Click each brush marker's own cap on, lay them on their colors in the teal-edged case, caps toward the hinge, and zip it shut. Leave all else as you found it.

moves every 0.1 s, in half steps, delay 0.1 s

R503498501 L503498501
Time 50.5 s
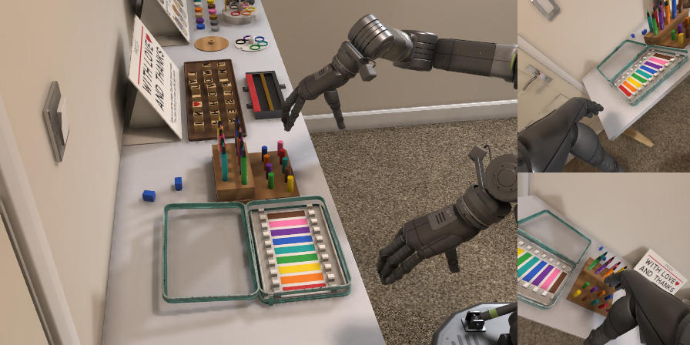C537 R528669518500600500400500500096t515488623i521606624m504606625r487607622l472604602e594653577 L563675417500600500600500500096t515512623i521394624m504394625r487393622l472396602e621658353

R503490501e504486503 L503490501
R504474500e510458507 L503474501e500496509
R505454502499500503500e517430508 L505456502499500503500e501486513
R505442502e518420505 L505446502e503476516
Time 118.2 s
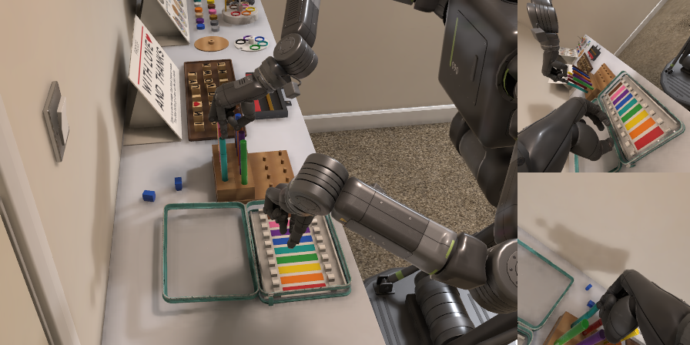C537 R479669509474596496404473488000t521544580i517547624m506544575r490540567l478539560e532603588 L511678441483598498512500401020t515471625i524436625m506436625r490459566l479461560e587654393

R503536505
Ri500503501
Ri500501500
Ri500501501
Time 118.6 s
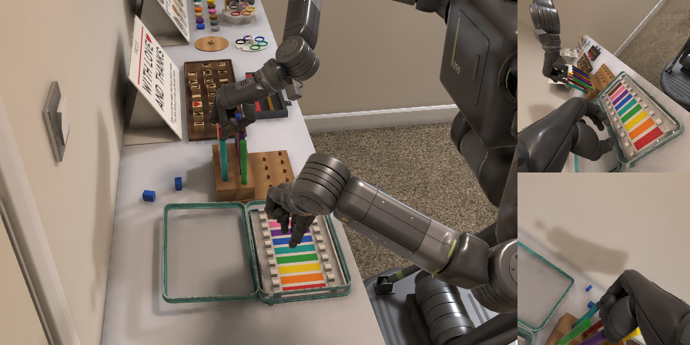C537 R479669509472596495405472488000t521544580i518546624m506544575r490540567l478539560e532604588 L512678441482598498512500401020t515471625i524436625m506436625r490459566l479461560e587654393

Ri499501501
Ri499503501
R502522508e499498494
R501492511
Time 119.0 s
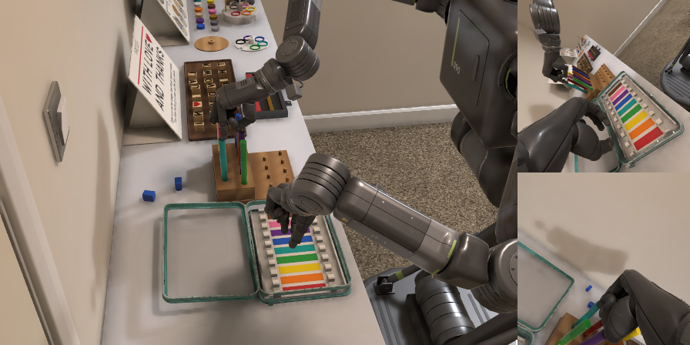C537 R479669509472596495405471488000t521544580i517548625m506544575r490540567l478539560e532604588 L512678441482598498512500401020t515471625i524436625m506436625r490459566l479461560e587654393

R498474523
R493472547i500499500
R496484557
R500506542i500499500
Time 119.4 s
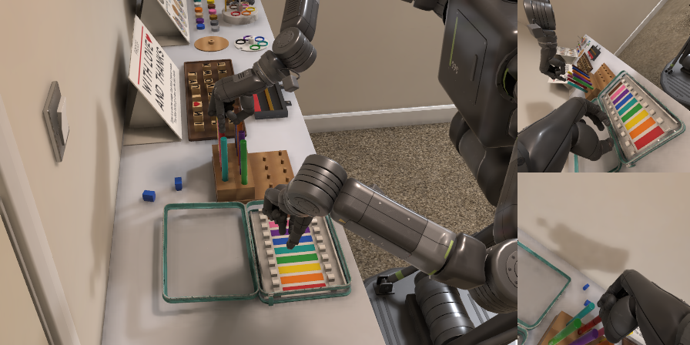C537 R478666513474597497404474488000t521544580i517549625m506544575r490540567l478539560e534600592 L511679441483598498512500401020t515471625i524436625m506436625r490459566l479461560e587654393

R501520517
R502526504i500499500
R500526500
R503530501
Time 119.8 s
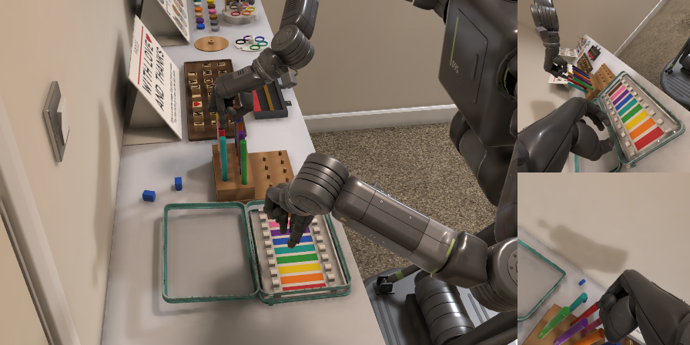C537 R478668519474596496404474488000t521544580i517548625m506544575r490540567l478539560e535601596 L511678441483598498512500401020t515471625i524436625m506436625r490459566l479461560e587654393

R504536505
hold
hold
Ri501497499
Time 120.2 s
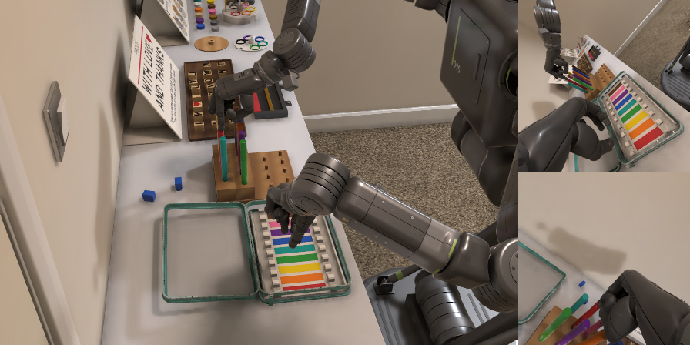C537 R478669518472596495405472488000t521544580i517551625m506544575r490540567l478539560e534603596 L512678441482598498512500401020t515471625i524436625m506436625r490459566l479461560e587654393

Ri501496499
R503532505
R502508508i500495498
R501480513
R496472533i501496499
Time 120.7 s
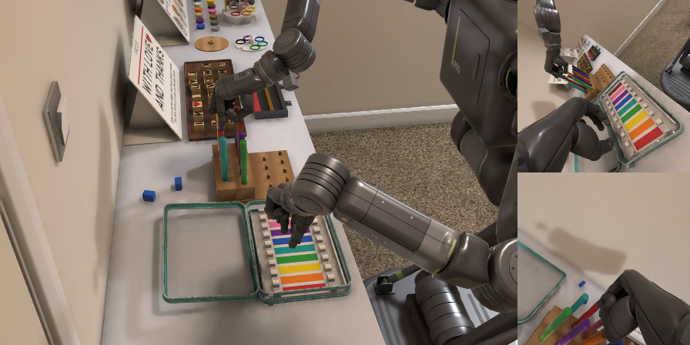C537 R478669518472596495405472488000t521544580i517550625m506544575r490540567l478539560e534602596 L512678441482598498512500401020t515471625i524436625m506436625r490459566l479461560e587654393

R492474554
R498496552i500501501
R503514530i499502501
R502526510
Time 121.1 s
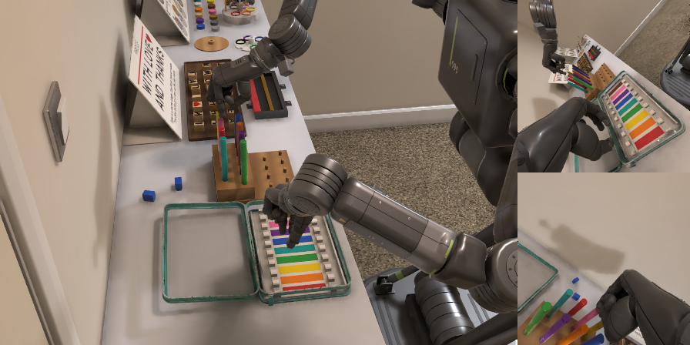C537 R477665527474597496404474488000t521544580i518546624m506544575r490540567l478539560e538600603 L511678441483598498512500401020t515471625i524436625m506436625r490459566l479461560e587654393

R501528502
R500526500
R504536503i500501500
R504536505
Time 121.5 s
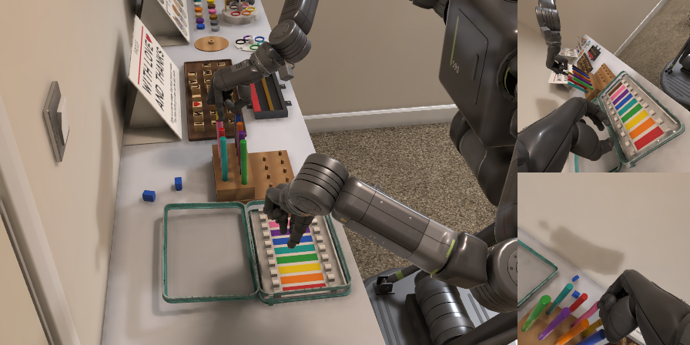C537 R477669527473596496405473488000t521544580i517547624m506544575r490540567l478539560e537602604 L511678441483598498512500401020t515471625i524436625m506436625r490459566l479461560e587654393

R503536505i500499500
Ri500502501
hold
Ri500499500
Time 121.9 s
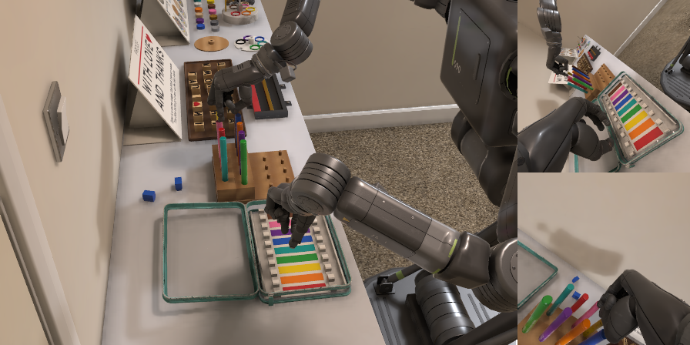C537 R477669527472596495405471488000t521544580i517548625m506544575r490540567l478539560e537603603 L512678441482598498512500401020t515471625i524436625m506436625r490459566l479461560e587654393

R502522508
R500492509e503482501
R497474521e511472510
R493470545
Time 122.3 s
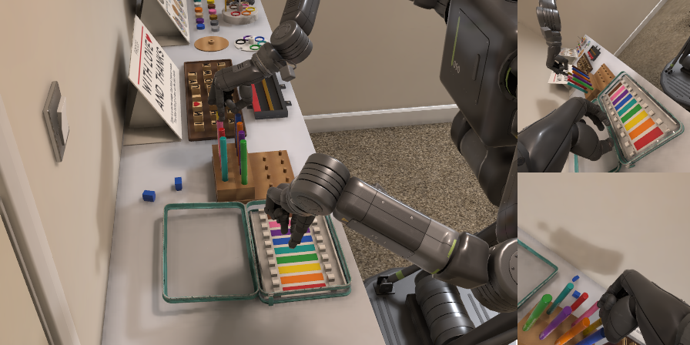C537 R477669528474596496404473488000t521544580i517548625m506544575r490540567l478539560e538602604 L511678441483598498512500401020t515471625i524436625m506436625r490459566l479461560e587654393

R496486557
R502506541
R502520519
R500526504
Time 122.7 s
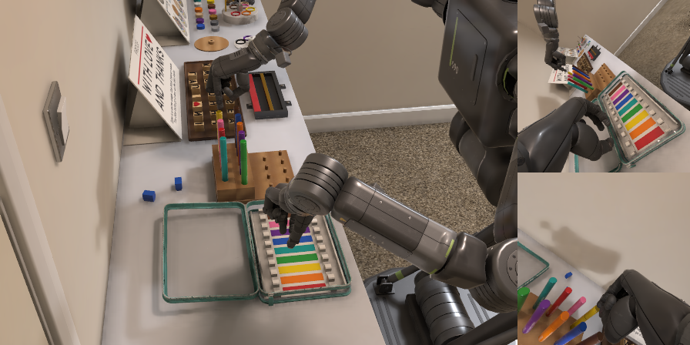C537 R476666536474597496404474488000t521544580i517548624m506544575r490540567l478539560e541600610 L511678441483598498512500401020t515471625i524436625m506436625r490459566l479461560e587654393

R498526501
R503532501
R506536504
R504536505
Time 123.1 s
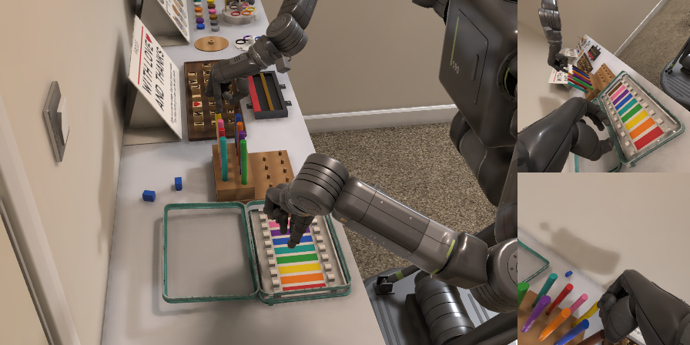C537 R475669536473596496405473488000t521544580i517548625m506544575r490540567l478539560e541602610 L511678441483598498512500401020t515471625i524436625m506436625r490459566l479461560e587654393

hold
hold
hold
hold
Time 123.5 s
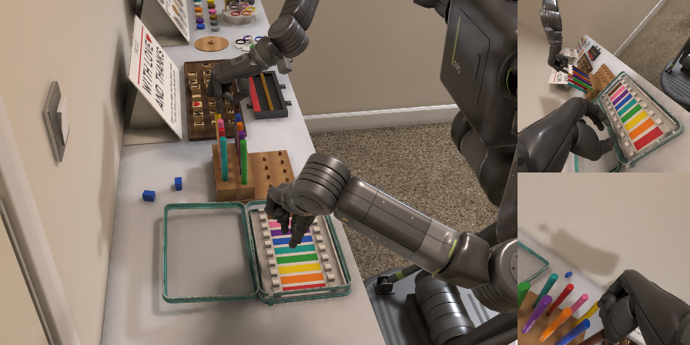C537 R476669536472596496405471488000t521544580i517549625m506544575r490540567l478539560e541603610 L512678441482598498512500401020t515471625i524436625m506436625r490459566l479461560e587654393

R502508508504500489500i500498499 L494498538497500517500
R501478511504500485500 L492498577495500536500
R498446523503500483500i500497499 L492496605492500550500
R499418540500500482500i500499500 L495494613494500558500
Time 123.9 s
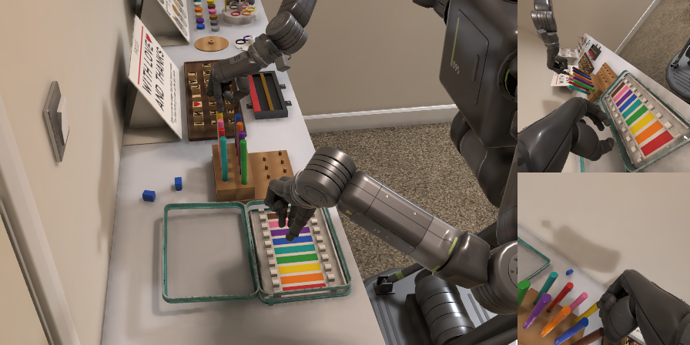C537 R476668537477597497404477488000t521544580i517547624m506544575r490540567l478539560e541601611 L510678448471596496512499401020t515471625i524436625m506436625r490459566l479461560e589656394

R503426567502500481500i500501500e540452539 L499494620494500562500
R503446587503500483500e545470549 L498496623492500563500
R500462599503500483500e547484553 L492496621492500563500
R498468598501500484500i500502501 L490500620494502562500
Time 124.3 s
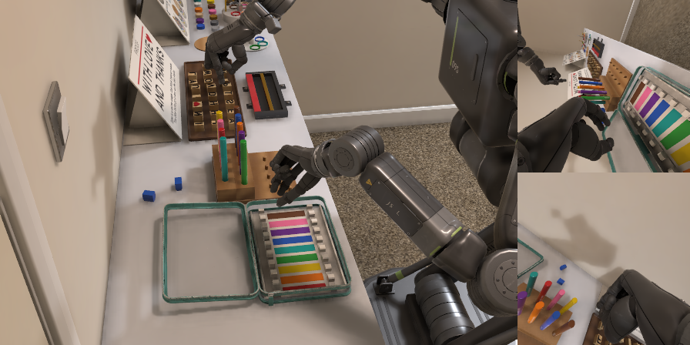C537 R476654549489599499401489487000t521544580i518546624m506544575r490540567l478539560e549592618 L507677471435576491513499401020t515471625i524436625m506436625r490459566l479461560e590666400

R500472584502500486500i500502501 L489502618494500562500
R502478565501500488500 L487508614491500562500
R502484537501500493500 L479524596491500557500
L469542576492500553500
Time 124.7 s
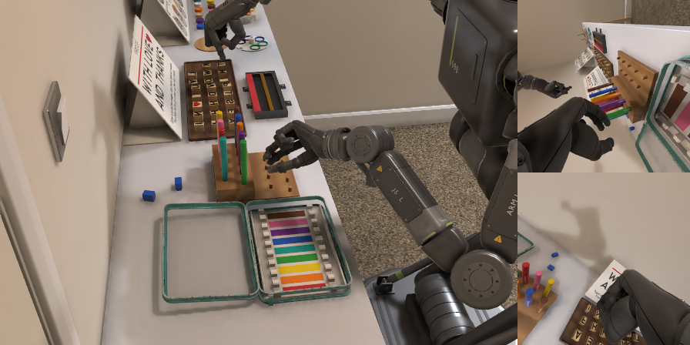C537 R476649566499600499401499487000t521544580i518547624m506544575r490540567l478539560e556592626 L504676495410541488513500401020t515471625i524436625m506436625r490459566l479461560e592683419

L463544548494500538500
L458534524496500524500
L455518503499500512500
L461508496500502504500t500496500i500503500m500503500
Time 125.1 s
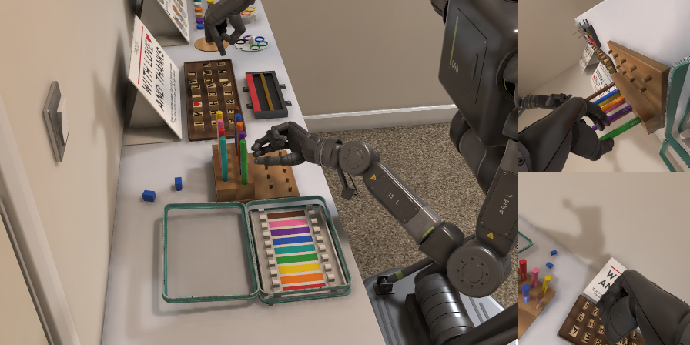C537 R476648568500600500401500487000t521544580i518547624m506544575r490540567l478539560e557592627 L496682507402514487513500401020t515471625i524436625m506436625r490459566l479461560e597692434

L475500494t500494500i500505500m500505500
L491500495i500506500m500505500
Lt500495500i500506500m500505500
L501500497t500499500i500506500m500500499
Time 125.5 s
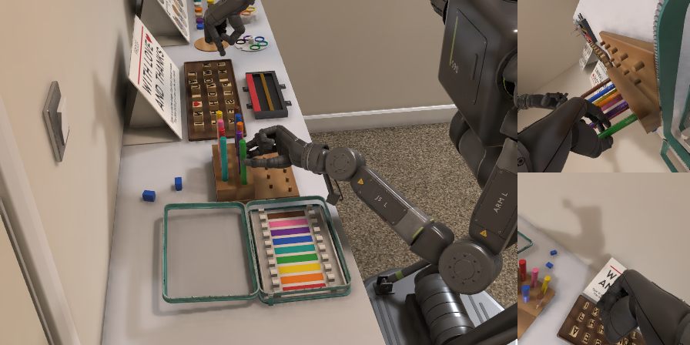C537 R476649568500600500401500487000t521544580i518547624m506544575r490540567l478539560e557592627 L490683507401512488512500401012t515467625i524440626m506440626r490459566l479461560e593691434

Lt500494498i499502499m500502499r500500499
Lt501489496i499503498m500504498r500500497l500500498
hold
Lt501490497i499505498m500505498r500500497l501500497
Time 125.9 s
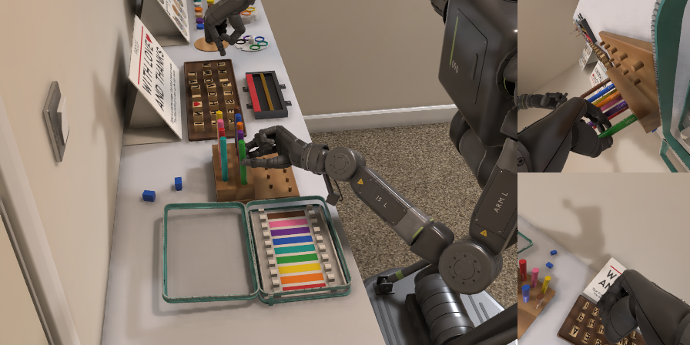C537 R476649568500600500401500487000t521544580i518547624m506544575r490540567l478539560e557592627 L490683506401512488512500401010t515466625i524441626m506441625r490459565l479461559e593691434

Lr500500497
R502498495 L502500495l501499497
Lr500500497
hold
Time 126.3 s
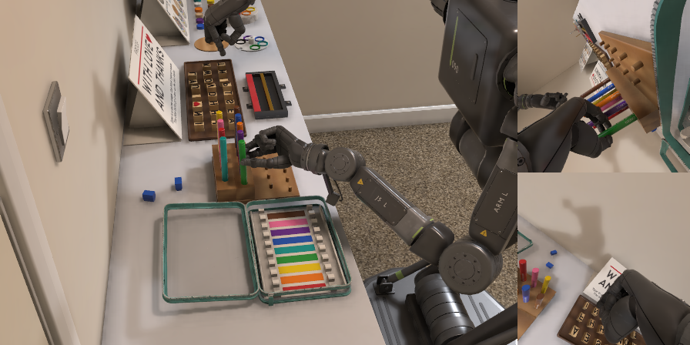C537 R476649568500600500401500487000t521544580i518547624m506544575r490540567l478539560e557592627 L490683506401512488512500401009t515465624i523441625m506441625r490460562l479461556e593691434

Lr500499497l500500498
hold
Lt502490497r500499497l500500498
L502486499
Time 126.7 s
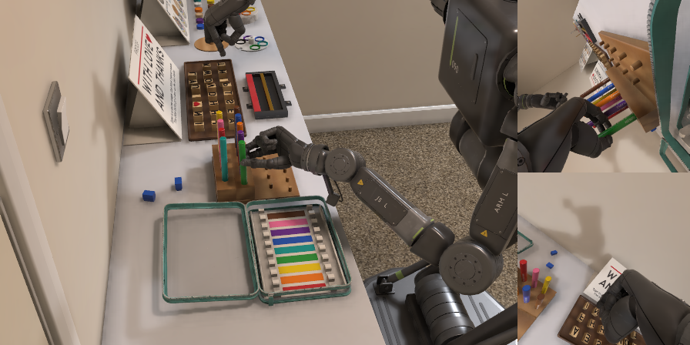C537 R476649568500600500401500487000t521544580i518547624m506544575r490540567l478539560e557592627 L490683506401512488512500401009t515465624i523441625m506441625r490459558l479460553e593691434

L502460499
L501434497r499499499l500499499
L502418499
L506424489502500490500e457474485
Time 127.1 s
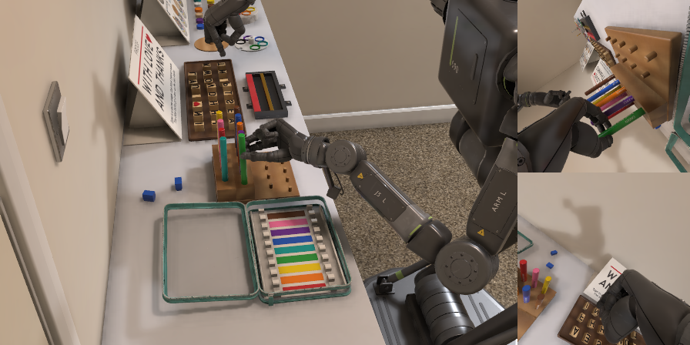C537 R476649568500600500401500487000t521544580i518547624m506544575r490540567l478539560e557592627 L490676506402512488512500401009t515465624i523441625m507442625r490458557l479460552e590689432

L513438467504498471500
L520466449507500453500
R503496496 L522492439507500444500
L523512436507500439500
